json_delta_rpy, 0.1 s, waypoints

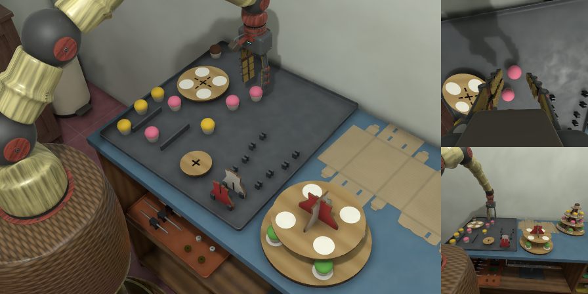R 756 -58 884, 0 0 -100, -6 -100 0, 58. Base. Camera -144 -846 1899, 45 50 -74, 68 -73 -7

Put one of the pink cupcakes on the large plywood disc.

{"arm": {"position": {"x": 0.0, "y": -0.1, "z": -7.7}, "rotation": {"roll": 0.2, "pitch": 0.0, "yaw": 0.1}}, "base": {"forward": 0.1, "left": 0.0, "turn_left": 0.0}}
